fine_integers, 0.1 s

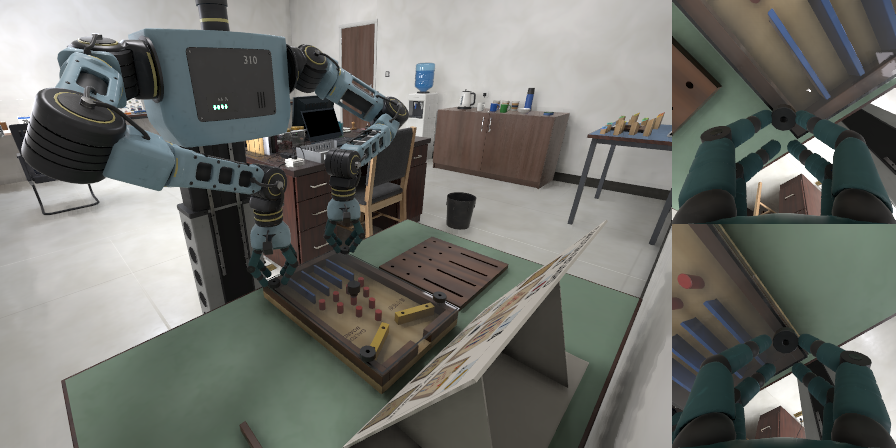R 291 -54 844, 0 0 -100, -57 -82 0, 27, tips 18 -20 131, 19 22 131, -19 17 131, -19 -18 131. L 289 163 842, 0 0 -100, -63 -78 0, 20, tips 19 18 130, 19 -19 131, -19 -11 129, -19 12 129. Base. Camera 859 -374 1256, -68 61 -41, 67 74 -2
29075,-5434,84393,29971,-9316,31,2668,1815,-2045,13054,1857,2242,13082,-1857,1684,13090,-1857,-1757,13075,28922,16285,84156,-29578,10496,-9,2028,1854,1785,13000,1857,-1863,13053,-1857,-1119,12869,-1857,1168,12871,0,0,0

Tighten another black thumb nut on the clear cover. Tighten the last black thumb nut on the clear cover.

30077,-4723,84354,25258,-18702,103,440,1815,-45,12254,1857,-858,11682,-1857,-1016,11690,-1857,843,11775,29919,16991,84206,-24216,19988,-18,403,1854,-115,12200,1857,1137,11553,-1857,1081,11669,-1857,-1032,11671,-13,6,0
